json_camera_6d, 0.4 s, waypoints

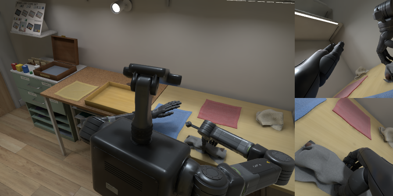R 325 267 1129, -1 86 51, 57 -42 71, 46, tips 15 16 124, 21 78 126, 4 75 125, -12 74 122, -28 69 109. L 162 121 1235, 90 39 19, -43 74 52, 30, tips 56 -104 74, 27 -144 97, 4 -154 102, -17 -145 97, -40 -122 86. Base. Camera 1602, -1 -84 -54
{"right": {"position": [0.325, 0.267, 1.129], "rotation": [-0.823, -0.298, 0.484, 0.569, -0.415, 0.710], "gripper": 0.046, "thumb": [0.015, 0.016, 0.124], "index": [0.021, 0.078, 0.126], "middle": [0.004, 0.075, 0.125], "ring": [-0.012, 0.074, 0.122], "little": [-0.028, 0.069, 0.109]}, "left": {"position": [0.162, 0.121, 1.235], "rotation": [-0.065, 0.547, -0.834, -0.428, 0.740, 0.519], "gripper": 0.030, "thumb": [0.056, -0.104, 0.074], "index": [0.027, -0.144, 0.097], "middle": [0.004, -0.154, 0.102], "ring": [-0.017, -0.145, 0.097], "little": [-0.040, -0.122, 0.086]}, "base": [0.000, 0.000, 0.000]}

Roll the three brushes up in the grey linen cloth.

{"right": {"position": [0.325, 0.267, 1.130], "rotation": [-0.823, -0.298, 0.484, 0.568, -0.416, 0.710], "gripper": 0.031, "thumb": [0.015, 0.023, 0.125], "index": [0.021, 0.069, 0.126], "middle": [0.004, 0.067, 0.126], "ring": [-0.012, 0.066, 0.122], "little": [-0.028, 0.061, 0.109]}, "left": {"position": [0.162, 0.121, 1.235], "rotation": [-0.065, 0.549, -0.833, -0.430, 0.738, 0.520], "gripper": 0.030, "thumb": [0.056, -0.104, 0.074], "index": [0.027, -0.144, 0.096], "middle": [0.004, -0.154, 0.102], "ring": [-0.017, -0.145, 0.097], "little": [-0.040, -0.122, 0.086]}, "base": [0.000, 0.000, 0.000]}
